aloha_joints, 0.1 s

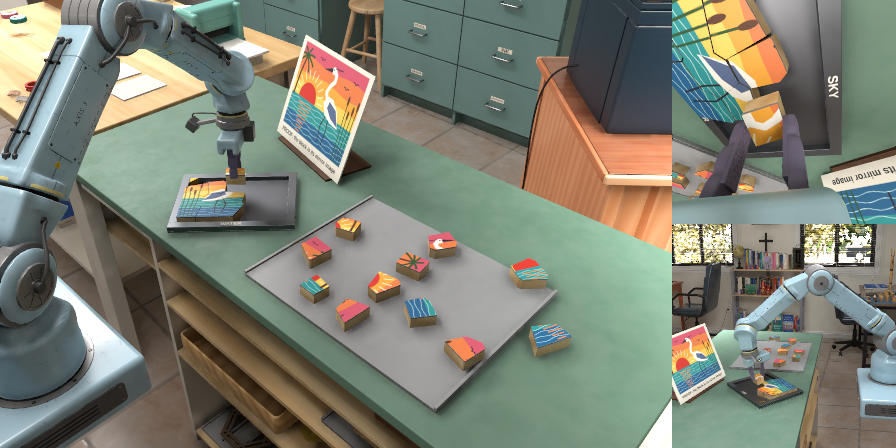R joints -25 47 -10 86 -13 65 45, 597 170 70, -10 -9 -99, 74 66 -13, 34. Torso joints 463. Base. Camera -91 -781 754, 58 56 -59, 69 -73 -1
[-0.431, 0.813, -0.174, 1.494, -0.218, 1.128, 0.780, 0.47, 0.463, 0.000, 0.000, 0.000]

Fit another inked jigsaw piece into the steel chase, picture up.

[-0.427, 0.823, -0.174, 1.488, -0.210, 1.134, 0.787, 0.36, 0.462, 0.000, 0.000, 0.000]
